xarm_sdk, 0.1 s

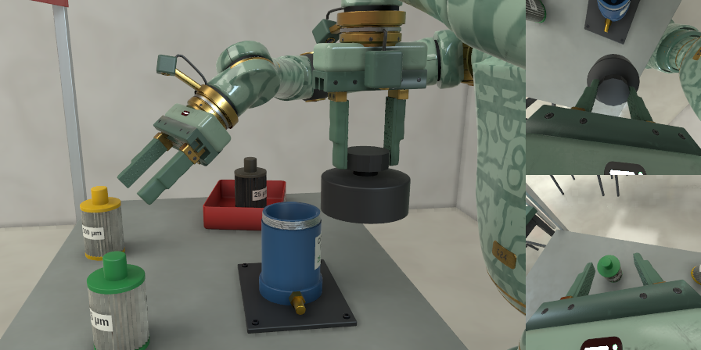R 685 26 201, 71 33 -62, 44 -90 1, 69. L 422 130 255, -1 2 -100, -99 -11 0, 50. Base. Camera 598 661 386, -11 -96 -27, -99 12 -1
right.set_servo_cartesian([684.5, 25.7, 201.0, 178.7, -51.7, 26.8])
right.set_gripper_position(537)
left.set_servo_cartesian([422.3, 129.9, 254.7, 179.8, 1.1, -83.9])
left.set_gripper_position(383)
base.move(0.0, 0.0, 0.0)

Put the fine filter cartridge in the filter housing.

right.set_servo_cartesian([694.3, 52.4, 186.2, 178.8, -52.2, 26.8])
left.set_servo_cartesian([422.0, 129.7, 255.8, 179.8, 1.1, -83.9])
left.set_gripper_position(291)
